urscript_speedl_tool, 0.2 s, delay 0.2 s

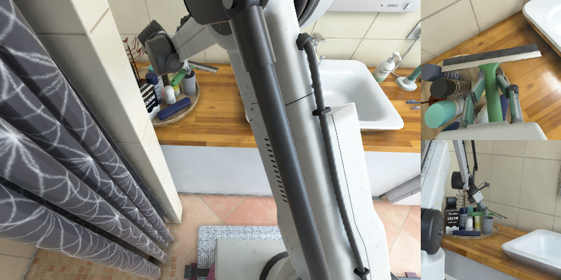R -111 521 734, 23 82 53, 91 0 -41, 29. Camera 663, 0 81 58, 100 0 0

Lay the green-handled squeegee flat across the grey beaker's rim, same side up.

speedl(in_tool([-0.010, 0.004, 0.009, 0.00, 0.00, 0.00]), a=5)
rq_move(223)
